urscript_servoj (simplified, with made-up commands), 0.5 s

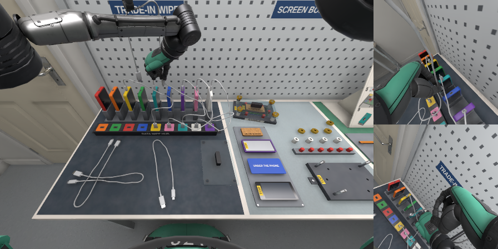R joints 125 -3 -86 56 89 -80 41, 542 136 423, 1 1 -100, 94 35 1, 0, tips 18 40 107, 20 52 108, 7 45 64, -10 43 57, -21 42 52. L joints 111 15 -104 78 71 -103 143, 594 91 226, 31 -4 -95, -19 -98 -2, 0, tips 15 -40 125, 17 -52 126, 7 -45 63, -10 -43 56, -22 -41 51. Torso joints 285. Base. Head 0 43. Camera 118 0 488, 67 0 -74, 0 -100 0
right: servoj([2.1764, -0.0441, -1.4988, 0.9716, 1.5618, -1.3893, 0.7191])
right: rq_move(255)
right: set_thumb([0.018, 0.040, 0.107])
right: set_index([0.020, 0.052, 0.108])
right: set_middle([0.007, 0.045, 0.064])
right: set_ring([-0.010, 0.043, 0.057])
right: set_little([-0.021, 0.042, 0.052])
left: servoj([1.9431, 0.2625, -1.8206, 1.3645, 1.2333, -1.7983, 2.4948])
left: rq_move(255)
left: set_thumb([0.015, -0.040, 0.125])
left: set_index([0.017, -0.052, 0.126])
left: set_middle([0.007, -0.045, 0.063])
left: set_ring([-0.010, -0.043, 0.056])
left: set_little([-0.022, -0.041, 0.051])
set_torso([0.285])
set_base([0.000, 0.000, 0.0000])
set_head([-0.0007, 0.7559])

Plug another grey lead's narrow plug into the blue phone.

right: servoj([2.1765, -0.0450, -1.4985, 0.9710, 1.5617, -1.3887, 0.7188])
right: set_thumb([0.018, 0.045, 0.104])
right: set_index([0.020, 0.047, 0.105])
right: set_middle([0.007, 0.044, 0.064])
left: servoj([1.8538, 0.0543, -1.7952, 0.9513, 1.2862, -1.8827, 2.5439])
left: rq_move(254)
left: set_thumb([0.016, -0.055, 0.120])
left: set_index([0.020, -0.037, 0.120])
set_base([0.000, 0.000, 0.0004])
